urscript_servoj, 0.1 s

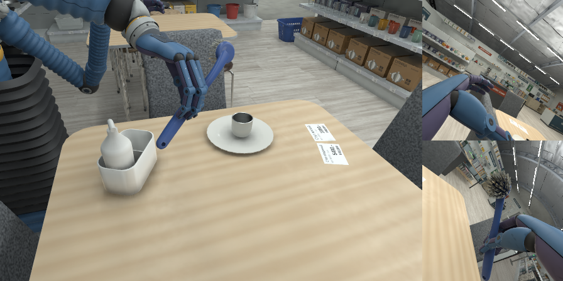R joints -2 128 0 109 -123 67 -92, 679 -714 1010, 5 -43 -90, 65 -67 36, 5, tips 22 35 144, 23 55 142, 5 55 143, -10 48 137. L joints 40 14 -19 134 20 -61 90, 674 11 1042, 40 -91 -10, -90 -38 -23, 116, tips 15 27 139, 23 -111 142, 6 -111 142, -11 -111 137. Torso joints 212. Camera 601 -1165 1282, 22 77 -60, 96 -27 1
servoj([-0.0336, 2.2377, -0.0079, 1.9048, -2.1431, 1.1637, -1.5997]) # right
rq_move(244) # right
set_thumb([0.022, 0.035, 0.144]) # right
set_index([0.023, 0.055, 0.142]) # right
set_middle([0.005, 0.055, 0.143]) # right
set_ring([-0.010, 0.048, 0.137]) # right
servoj([0.7025, 0.2496, -0.3324, 2.3426, 0.3430, -1.0585, 1.5686]) # left
rq_move(0) # left
set_thumb([0.015, 0.027, 0.139]) # left
set_index([0.023, -0.111, 0.142]) # left
set_middle([0.006, -0.111, 0.142]) # left
set_ring([-0.011, -0.111, 0.137]) # left
set_torso([0.212])

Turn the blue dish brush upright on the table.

servoj([-0.0683, 2.2082, -0.0385, 1.8526, -2.2177, 1.0203, -1.7300]) # right
rq_move(255) # right
set_thumb([0.022, 0.046, 0.143]) # right
set_index([0.021, 0.045, 0.139]) # right
set_middle([0.005, 0.048, 0.140]) # right
set_ring([-0.010, 0.047, 0.137]) # right
servoj([0.7019, 0.2497, -0.3320, 2.3427, 0.3434, -1.0575, 1.5686]) # left
